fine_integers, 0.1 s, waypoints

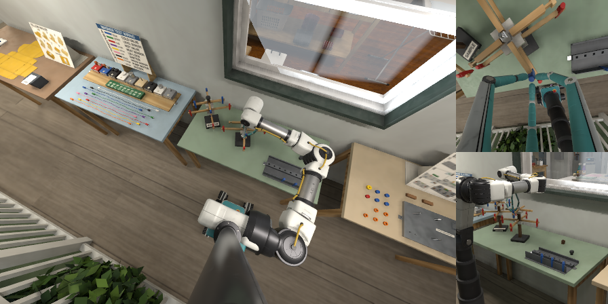R 536 102 296, 3 3 -100, -67 -74 -4, 19, tips 0 -17 199, 13 8 199, -13 8 200. Base. Camera 39 19 1178, 35 15 -92, 39 -92 0
53578,10213,29564,-28936,11241,-325,1857,0,-1691,19895,1322,774,19932,-1267,771,19965,0,0,0

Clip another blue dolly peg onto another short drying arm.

53601,10209,29592,-28882,11225,-441,2756,0,-2010,19893,1792,1043,19958,-1722,1031,19961,-95,-9,0
